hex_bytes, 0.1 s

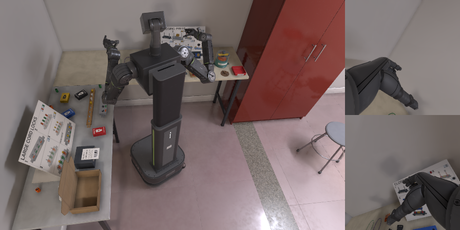R 158 944 1646, -93 32 17, 17 -1 98, 81, tips 13 -10 103, 18 89 104, 3 90 105, -11 90 102, -24 88 86. L -389 921 1475, 22 17 96, 95 20 -25, 59, tips 13 10 103, 13 -86 105, 5 -37 63, -9 -34 56, -18 -33 51. Base. Camera 1309, 5 77 64, 100 -6 0

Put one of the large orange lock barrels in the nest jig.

8008008008008008000008008008008008008008008008008008008008008008007627B676784A7D97D67838017DC80380081D805800800800800800800800800800800800800
